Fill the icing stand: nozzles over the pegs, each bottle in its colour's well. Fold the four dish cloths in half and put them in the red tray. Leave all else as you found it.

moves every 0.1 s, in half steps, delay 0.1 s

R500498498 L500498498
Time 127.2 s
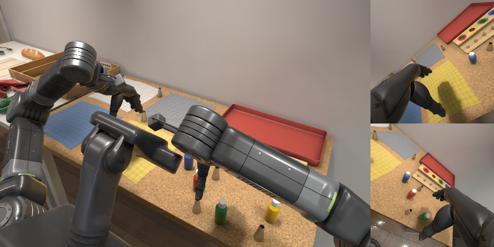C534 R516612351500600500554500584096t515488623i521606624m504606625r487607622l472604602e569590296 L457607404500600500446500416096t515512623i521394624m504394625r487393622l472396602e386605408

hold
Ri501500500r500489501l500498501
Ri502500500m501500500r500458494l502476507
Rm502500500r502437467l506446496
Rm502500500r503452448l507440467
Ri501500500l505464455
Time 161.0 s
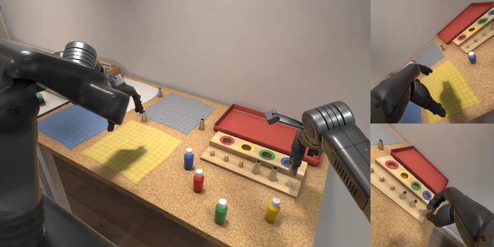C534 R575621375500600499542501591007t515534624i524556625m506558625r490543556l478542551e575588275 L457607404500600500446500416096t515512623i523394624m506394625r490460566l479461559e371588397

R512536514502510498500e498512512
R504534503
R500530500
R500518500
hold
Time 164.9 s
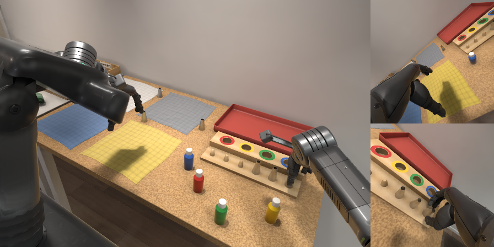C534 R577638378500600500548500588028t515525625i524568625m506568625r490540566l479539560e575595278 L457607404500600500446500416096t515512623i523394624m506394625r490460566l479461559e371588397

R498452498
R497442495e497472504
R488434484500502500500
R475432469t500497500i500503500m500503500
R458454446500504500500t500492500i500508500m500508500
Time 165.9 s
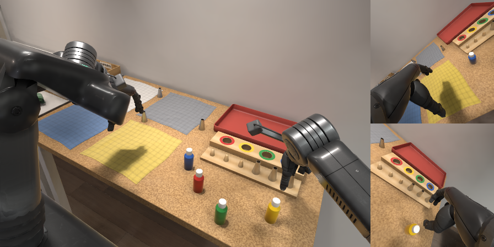C534 R563620359500600501552499585049t515515625i524579625m506579625r490540566l479539560e576588265 L457607404500600500446500416096t515512623i523394624m506394625r490460566l479461559e371588397

R466498458500504502500
R475502467
R488498484
hold
R498498498
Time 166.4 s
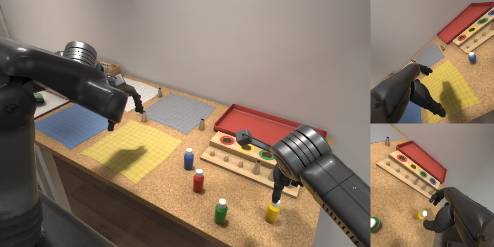C534 R556620351499600500554500584049t515515625i524579625m506579625r490540566l479539560e576588259 L457607404500600500446500416096t515512623i523394624m506394625r490460566l479461559e371588397

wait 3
R498498500 B501501498
R496498501500498500500 B502503495
R493498503500496500500 B503505492
R491496503500496500500 B504506490
R491496503500496498500 B505507488
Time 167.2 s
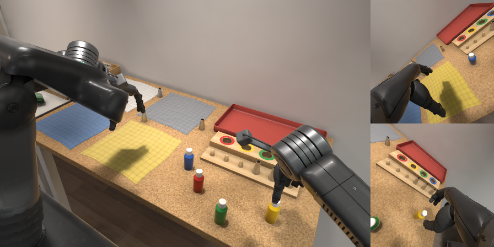C534 R556620351499600500554500584049t515515625i524579625m506579625r490540566l479539560e575588259 L458607405500600500445500416096t515512623i523394624m506394625r490460566l479461559e372588399

R491498505500494498500 B506508487
R491498505500492500500 B507509485
R489498504500492500500 B508510482
R489498504500492500500 B508512480
R487498506500492500500 B508512480
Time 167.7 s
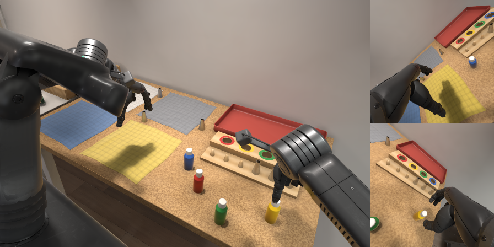C534 R557620351500600500554500584049t515515625i524579625m506579625r490540566l479539560e572588258 L463607409500600500441500419096t515512623i523394624m506394625r490460566l479461559e377588408

R485496506500492500500 B509512479
R487498504500490500500 B509513479
R489500504500490500500 B509513478
R487498506500490500500 B510513478
R487496506500492500500 B510513478
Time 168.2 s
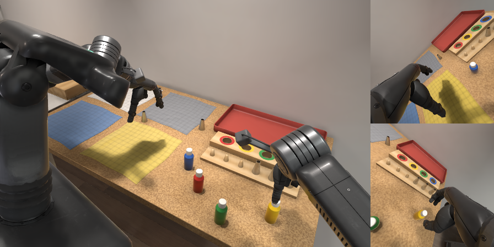C534 R556620351500600500554500584049t515515625i524579625m506579625r490540566l479539560e567588256 L471607415500600500434500425096t515512623i523394624m506394625r490460566l479461559e385588420

R487498508500492500500 B509513478
R487498506500492500500 B509512479
R488498502500492500500 B508512480
R489498502500492500500 B508511482
R489498504500492500500 B507510484
